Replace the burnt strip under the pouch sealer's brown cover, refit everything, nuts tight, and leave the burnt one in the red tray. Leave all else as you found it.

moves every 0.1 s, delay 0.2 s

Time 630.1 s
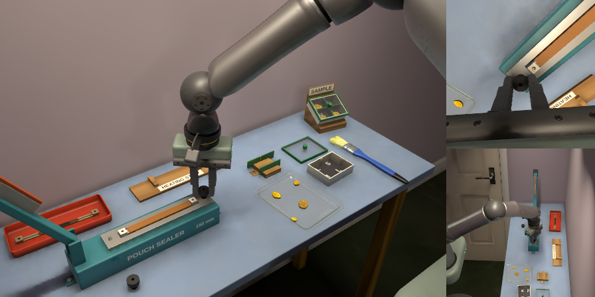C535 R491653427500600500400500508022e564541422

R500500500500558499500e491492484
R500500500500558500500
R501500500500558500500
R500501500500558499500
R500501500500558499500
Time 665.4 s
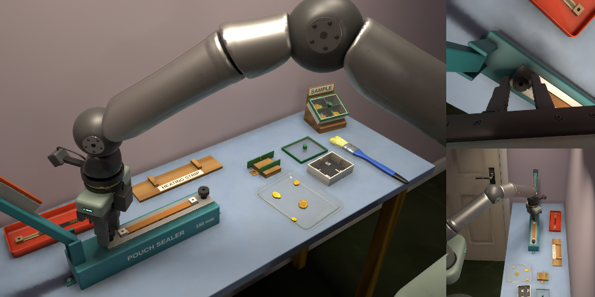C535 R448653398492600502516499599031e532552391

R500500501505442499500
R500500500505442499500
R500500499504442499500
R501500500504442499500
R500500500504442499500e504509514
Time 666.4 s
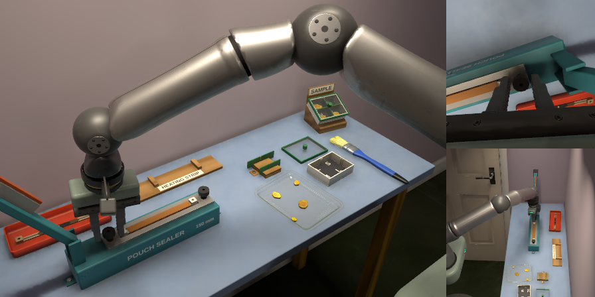C535 R448653398492600502407494463031e535560405

R500500499503458500480e501508508
R500500501502475499500
hold
hold
hold
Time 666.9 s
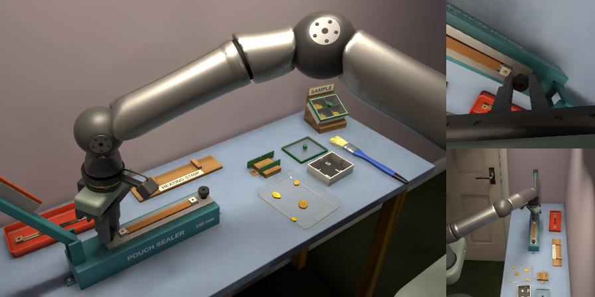C535 R448653398492600502466499406022e537564409

hold
R500501500499518500500
R500501500497536501500
R500501500496548501500
R500501500495555502500
R500501500494558502500e500494495
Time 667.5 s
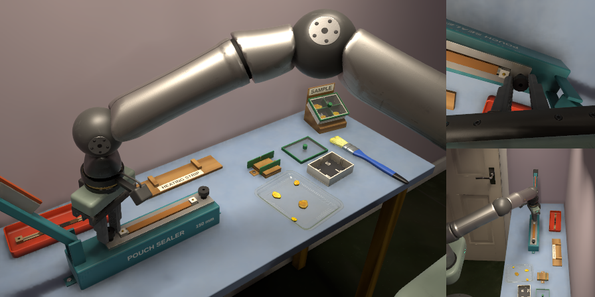C535 R448653398493600503443498418022e536562407

R500501501494558503500
R500501501494558503500
R500501501495558503500
R500501501496558503500
R500501501496557503500
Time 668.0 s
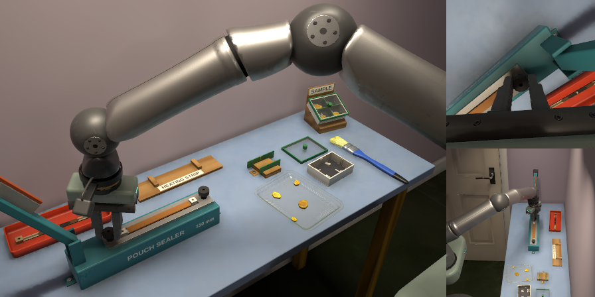C535 R448653397494600502401494512022e534559402

R501501501496558503500
R501501501496558502500e499492490
R501501501496558501500
R501501500496558501500
R501501500495558501500
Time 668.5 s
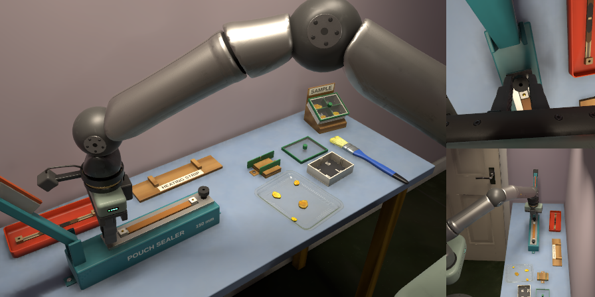C535 R447653398492600502466496594022e533554396

R501501500495558501500
R501500500494558501500
R501500500494558501500
R501500500494557502500
R500500500494557503500
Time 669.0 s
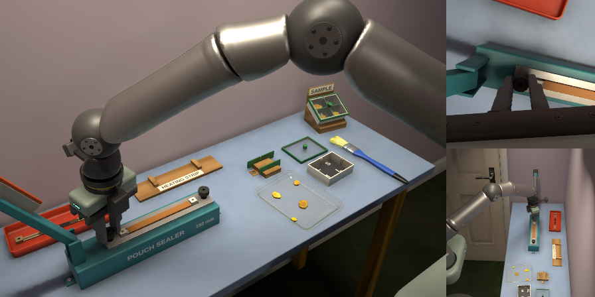C535 R447653398493600504560502580022e531551387

R500500500494558503500e499497491
R500500500495558503500
R500500500495558503500
R500500500496557503500
R500500500496557503500
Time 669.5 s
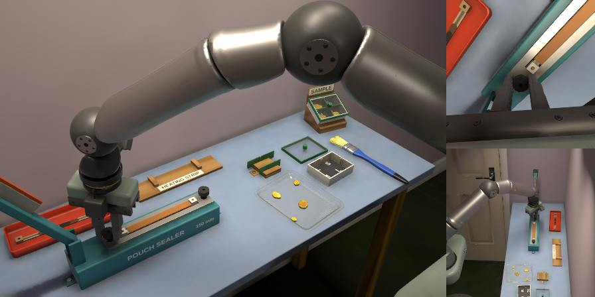C535 R448653398494600502596506471022e529551379

R500500500497557502500
R500500500497552502500
R500500500498543502500
R500500500499526501500
R499500500499511500500
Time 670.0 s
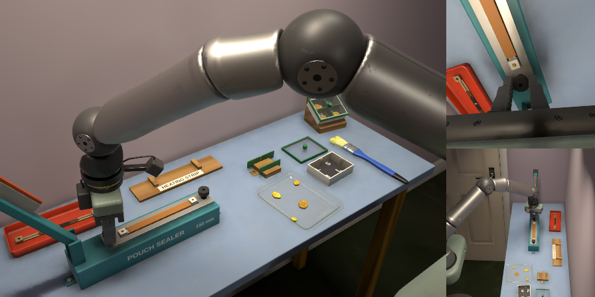C535 R448653398493600501524503403022e527551371

R499500500500504500500
hold
R500500500500502501510
R500500500500501501509
R500500500501501500500
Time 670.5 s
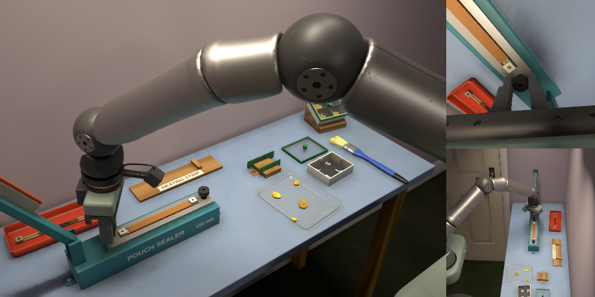C535 R448653398493600501502502400022e527551369

hold
R500501500500498500500
R500500501501485500500
R500500500502470499500
R500500499503459499500
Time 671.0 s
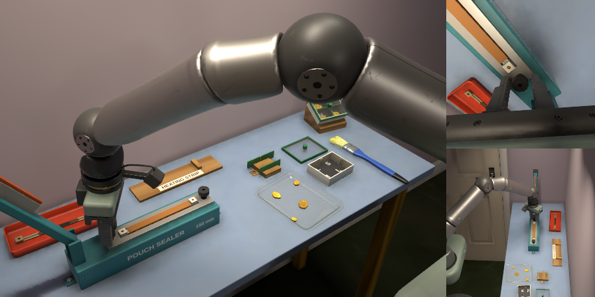C535 R448653398492600502502502400031e527551369

R500500500504453500500e503497516
R500500500504450500500
R500499501504450499500
R500500500504450499500
R500500500503450499500
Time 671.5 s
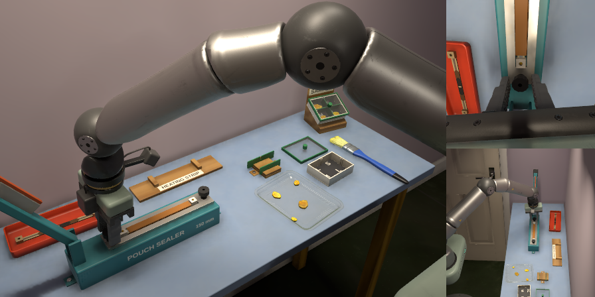C535 R448653398492600502571507430031e528550376

R500500500503450499500
R500500500504450499500
R500500500504450499500
R500500500504451499500
R498500504504456500500
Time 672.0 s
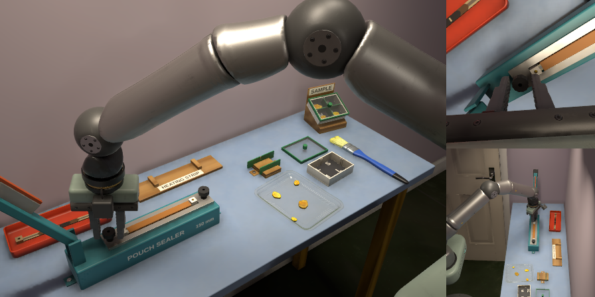C535 R448653398492600502598508519031e530550383

R500500500503464499500
R500500499501479499500
R500501500500493500500
hold
R500500500500500500480
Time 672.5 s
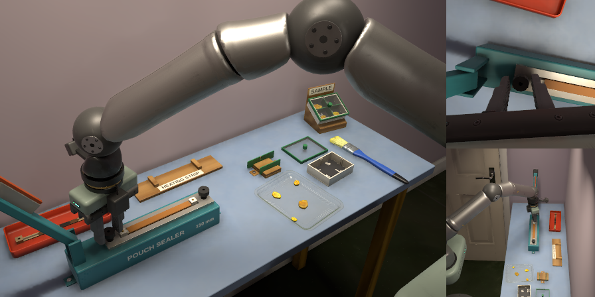C535 R448653398492600502563503578031e531551388

hold
hold
hold
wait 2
R500500500499517500500
R500500500497534501500
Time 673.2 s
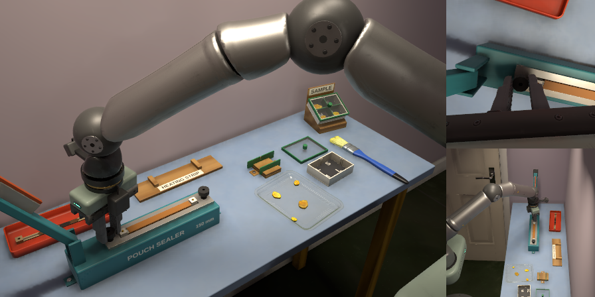C535 R447653398492600502561503579022e531551388

R500500500497541501500
R500501500497539501500
R500501500497525501500
R500500500498510501500
hold
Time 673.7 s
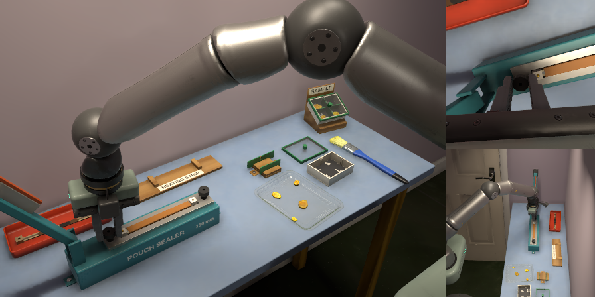C535 R448653398493600503594506534023e530551383

hold
R500500501499501501518
hold
hold
hold
hold
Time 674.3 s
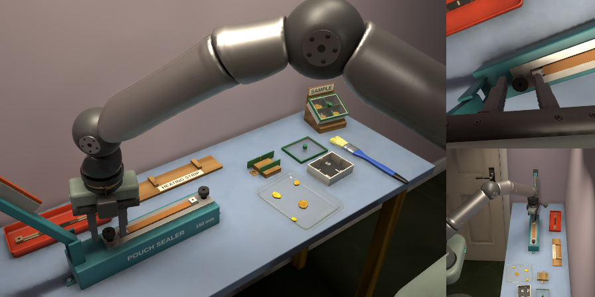C535 R448653398493600502595506531040e530551383

hold
R500493499
R500483499500500500503e506491502
R504474499
R510471498500500500510
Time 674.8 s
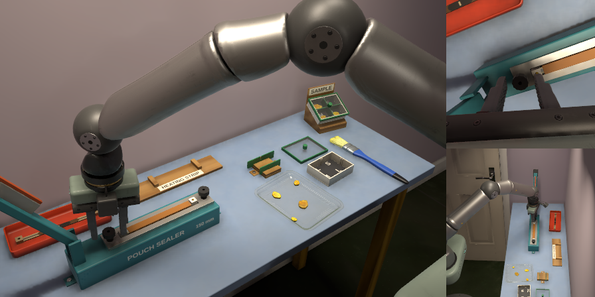C535 R448652398492600502595507530041e530550383

R523473494
R535477492500500500509
R541479491
R542481491500500499507
R540483491
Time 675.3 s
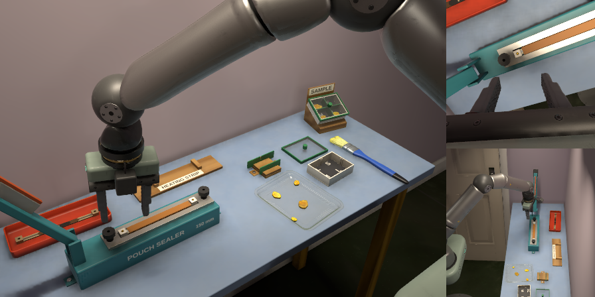C535 R457638395492600502595507530060e540535382

R535485492500500500503
R526489494
R517492496
R509497498
R503499499
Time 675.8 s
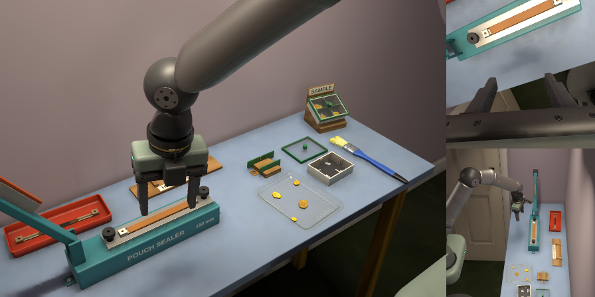C535 R478629390491600502595508530070e555519378

hold
R499500500
hold
hold
hold
